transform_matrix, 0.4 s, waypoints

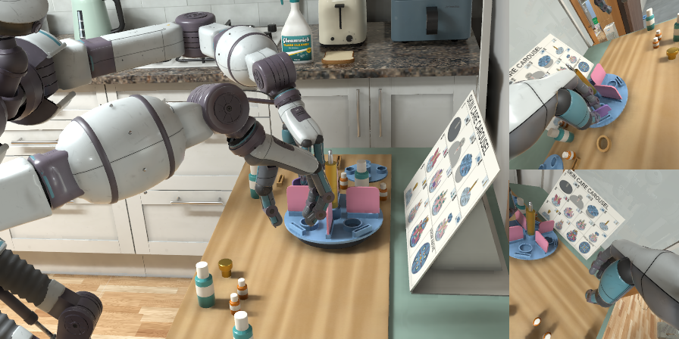R 802 -293 213, -1 0 -100, 95 30 -1, 38, tips 21 29 153, 34 87 155, 9 87 155. L 782 83 106, 4 -4 -100, -69 73 -6, 0, tips 21 -48 153, 34 -67 155, 9 -68 154. Base. Camera 963 -1377 821, -18 89 -42, 98 16 -8
right matrix: -0.304 0.953 -0.009 0.802 0.953 0.304 -0.003 -0.293 0.000 -0.010 -1.000 0.213; gripper: 0.038; thumb: 0.021 0.029 0.153; index: 0.034 0.087 0.155; middle: 0.009 0.087 0.155
left matrix: -0.727 -0.685 0.043 0.782 -0.687 0.726 -0.043 0.083 -0.002 -0.060 -0.998 0.106; gripper: 0.000; thumb: 0.021 -0.048 0.153; index: 0.034 -0.067 0.155; middle: 0.009 -0.068 0.154
base: 0.000 0.000 0.000

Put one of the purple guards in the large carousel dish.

right matrix: -0.304 0.953 -0.010 0.802 0.953 0.304 -0.003 -0.293 0.000 -0.010 -1.000 0.213; thumb: 0.022 0.029 0.153; index: 0.034 0.086 0.155
left matrix: -0.721 -0.692 0.044 0.783 -0.693 0.720 -0.034 0.084 -0.008 -0.055 -0.998 0.102; thumb: 0.022 -0.058 0.149; index: 0.033 -0.063 0.152; middle: 0.008 -0.064 0.152
